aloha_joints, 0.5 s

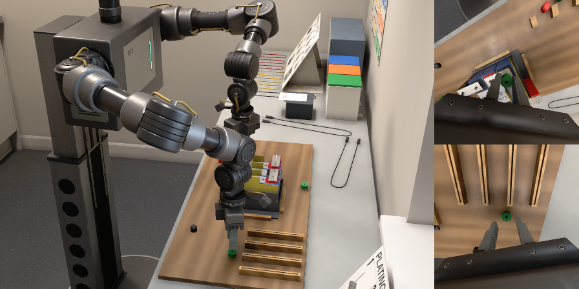R joints 95 36 -125 101 -58 -2 -47, 499 -297 74, -1 0 -100, 35 -94 0, 38. L joints 99 4 -109 107 -69 3 158, 440 36 158, 0 -1 -100, 55 83 -1, 24. Torso joints 767. Base. Camera 798 -1446 1009, -25 84 -48, 96 28 -1
[1.726, 0.076, -1.903, 1.869, -1.213, 0.059, 2.762, 0.22, 1.658, 0.629, -2.175, 1.770, -1.020, -0.030, -0.820, 0.35, 0.767, 0.000, 0.000, 0.000]

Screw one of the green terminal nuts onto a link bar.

[1.707, 0.071, -1.912, 1.865, -1.207, 0.039, 2.760, 0.00, 1.658, 0.629, -2.175, 1.770, -1.021, -0.030, -0.820, 0.35, 0.767, 0.000, 0.000, 0.000]
